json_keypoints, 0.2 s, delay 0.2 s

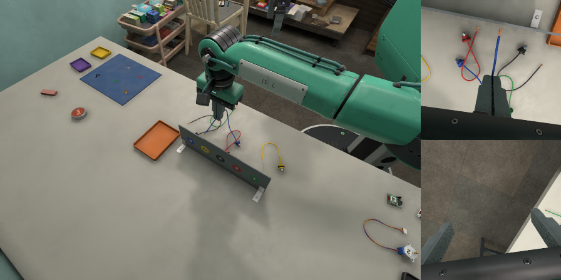R 547 -97 226, 0 0 -100, 0 100 0, 110. L 723 220 127, 1 -1 -100, 83 -55 1, 1. Camera 728 624 589, 3 -56 -82, -100 -3 -1
{"right": {"points": [547.4, -97.3, 345.8, 547.2, -162.4, 225.8, 547.2, -32.4, 225.7]}, "left": {"points": [721.7, 220.4, 247.2, 731.9, 214.0, 127.4, 714.5, 225.6, 127.1]}}

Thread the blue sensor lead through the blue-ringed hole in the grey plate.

{"right": {"points": [547.6, -96.9, 345.4, 547.5, -162.0, 225.4, 547.5, -32.0, 225.3]}, "left": {"points": [681.5, 271.0, 298.0, 690.5, 264.8, 178.0, 673.8, 275.9, 177.9]}}
